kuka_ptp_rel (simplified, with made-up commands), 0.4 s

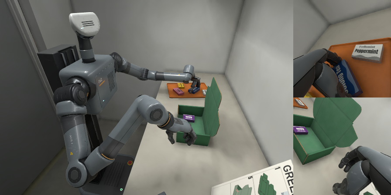R joints 17 40 -3 132 46 -92 14, 528 -224 1005, 8 4 -100, 91 40 8, 40, tips 17 19 124, 26 75 124, 6 75 124, -15 75 121. L joints 30 47 -21 80 18 -84 71, 651 471 869, 0 0 -100, -56 -83 0, 91, tips 17 8 123, 28 -97 124, 6 -103 124, -17 -100 121. Torso joints 622. Base. Camera 493 -674 1483, -18 83 -53, 98 20 -3

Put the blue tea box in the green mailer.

R: PTP_REL {A1 -0.05, A2 0.00, A3 0.01, A4 0.03, A5 -0.01, A6 0.02, A7 -0.01}
R: GRIP(40.3)
L: PTP_REL {A1 0.23, A2 0.44, A3 0.66, A4 1.64, A5 0.33, A6 -1.69, A7 -0.48}
L: GRIP(71.7)
L: SET_thumb({thumb_x -0.3, thumb_y -7.3, thumb_z 0.9})
L: SET_index({index_x -0.3, index_y 2.7, index_z 0.6})
L: SET_middle({middle_x 0.0, middle_y -2.4, middle_z -0.2})
L: SET_ring({ring_x -0.1, ring_y 0.2, ring_z -0.6})
